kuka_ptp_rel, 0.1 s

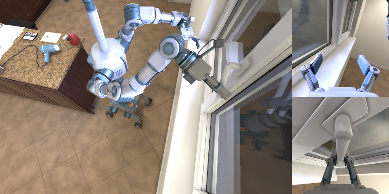R joints 132 13 -61 42 -143 86 -26, 676 -241 1514, 90 -31 -31, 8 -57 82, 17. L joints 163 -21 147 108 113 99 -109, 537 123 1285, 48 -87 -9, -87 -49 9, 96. Torso joints 293. Base. Camera 532 -494 1920, -18 36 -92, 93 36 -4

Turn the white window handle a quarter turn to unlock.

R: PTP_REL {A1 0.85, A2 0.62, A3 -3.23, A4 0.66, A5 0.69, A6 -1.67, A7 -2.05}
R: GRIP(0.0)
L: PTP_REL {A1 -0.03, A2 0.08, A3 -0.04, A4 -0.01, A5 -0.04, A6 0.04, A7 -0.03}
